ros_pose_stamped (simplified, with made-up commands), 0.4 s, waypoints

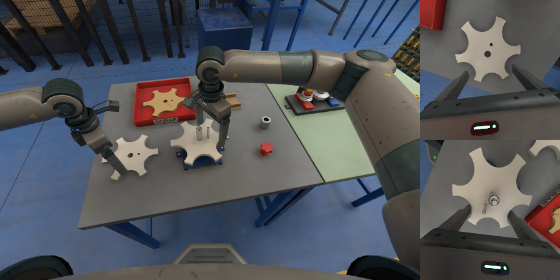R 537 -1 938, 0 0 -100, 77 64 0, 110. L 452 330 909, 1 -1 -100, -75 -66 0, 128. Base. Head 0 53. Camera 130 2 1438, 60 0 -80, 0 -100 0
right_pose: {position: {x: 0.5374, y: -0.0007, z: 0.9377}, orientation: {x: -0.425, y: -0.905, z: -0.001, w: 0.001}}
right_gripper: {position: 0.1095}
left_pose: {position: {x: 0.4516, y: 0.3301, z: 0.9087}, orientation: {x: 0.910, y: -0.414, z: 0.004, w: 0.002}}
left_gripper: {position: 0.1280}
base: {forward: 0.0000, left: 0.0000, turn_left: 0.000}
head: {pan: 0.000, tilt: 0.924}

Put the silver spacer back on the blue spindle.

right_pose: {position: {x: 0.5376, y: 0.0001, z: 0.9438}, orientation: {x: -0.425, y: -0.905, z: 0.000, w: 0.001}}
right_gripper: {position: 0.1280}
left_pose: {position: {x: 0.4517, y: 0.3302, z: 0.9086}, orientation: {x: 0.910, y: -0.414, z: 0.004, w: 0.002}}
head: {pan: 0.001, tilt: 0.923}
